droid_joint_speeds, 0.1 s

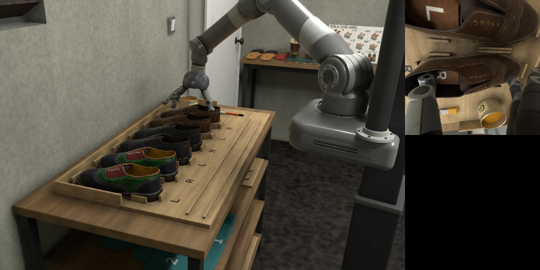R joints 33 56 18 74 -30 54 -38, 717 -238 84, 12 2 -99, 97 20 12, 152, tips 0 -93 176, 30 123 158, 0 90 178, -30 125 157. Torso joints 852. Base. Camera -135 1151 641, 46 -80 -39, -86 -50 2

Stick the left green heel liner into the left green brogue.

[0.01, -0.12, 0.02, -0.02, 0.00, 0.17, -0.08, 0.00, 0.000, 0.000, 0.000, 0.000, 0.000, 0.000, 0.000, 0.000, 0.000, 0.000, 0.000, 0.000, 0.000, 0.000, 0.000, 0.00]
